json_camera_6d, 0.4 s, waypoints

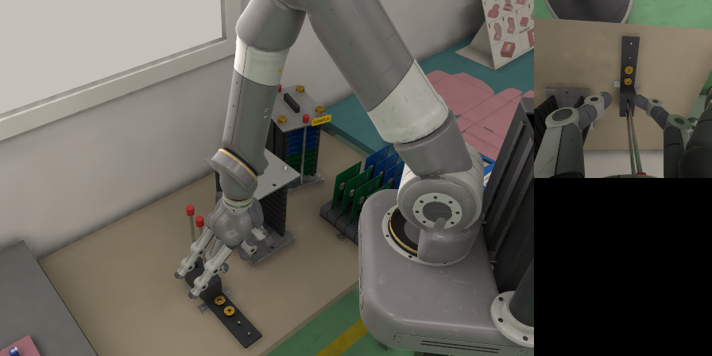R -71 176 1127, -8 74 67, -77 38 -51, 34, tips 0 -30 176, 30 124 157, 0 27 178, -30 119 162. Base. Camera 1826, 1 -75 -66
{"arm": {"position": [-0.071, 0.176, 1.127], "rotation": [0.638, 0.553, -0.536, -0.766, 0.384, -0.515], "gripper": 0.034, "thumb": [0.000, -0.030, 0.176], "index": [0.030, 0.124, 0.157], "middle": [0.000, 0.027, 0.178], "ring": [-0.030, 0.119, 0.162]}, "base": [0.000, 0.000, 0.000]}

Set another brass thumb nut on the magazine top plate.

{"arm": {"position": [-0.087, 0.283, 1.195], "rotation": [0.638, 0.563, -0.526, -0.765, 0.382, -0.518], "gripper": 0.034, "thumb": [0.000, -0.030, 0.176], "index": [0.030, 0.124, 0.157], "middle": [0.000, 0.027, 0.178], "ring": [-0.030, 0.124, 0.156]}, "base": [0.000, 0.000, 0.000]}
